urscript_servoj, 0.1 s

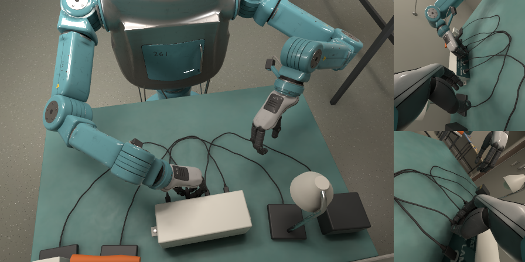R joints 83 16 -52 75 79 -80 -45, 611 -25 850, 13 0 -99, 0 100 0, 8, tips 16 35 124, 22 58 126, 4 59 125. L joints 83 52 -47 123 70 -82 -1, 540 195 937, 28 18 -94, -56 83 0, 40, tips 15 -19 124, 21 -75 126, 4 -74 126. Torso joints 158. Base. Camera 832 -52 1542, -50 10 -86, 17 99 2
servoj([1.4486, 0.2761, -0.9053, 1.3128, 1.3762, -1.3945, -0.7770]) # right
rq_move(235) # right
set_thumb([0.016, 0.035, 0.124]) # right
set_index([0.022, 0.058, 0.126]) # right
set_middle([0.004, 0.059, 0.125]) # right
servoj([1.4564, 0.9106, -0.8267, 2.1412, 1.2153, -1.4336, -0.0112]) # left
rq_move(148) # left
set_thumb([0.015, -0.019, 0.124]) # left
set_index([0.021, -0.075, 0.126]) # left
set_middle([0.004, -0.074, 0.126]) # left
set_torso([0.158])
set_base([0.000, 0.000, 0.0000])

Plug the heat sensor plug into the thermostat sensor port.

servoj([1.4536, 0.2697, -0.9035, 1.2830, 1.3775, -1.3919, -0.7987]) # right
rq_move(255) # right
set_thumb([0.019, 0.062, 0.114]) # right
set_index([0.020, 0.040, 0.119]) # right
set_middle([0.004, 0.051, 0.122]) # right
servoj([1.4564, 0.9097, -0.8273, 2.1397, 1.2150, -1.4336, -0.0117]) # left
set_thumb([0.016, -0.020, 0.124]) # left
set_middle([0.004, -0.075, 0.126]) # left
set_base([0.000, 0.000, 0.0001])
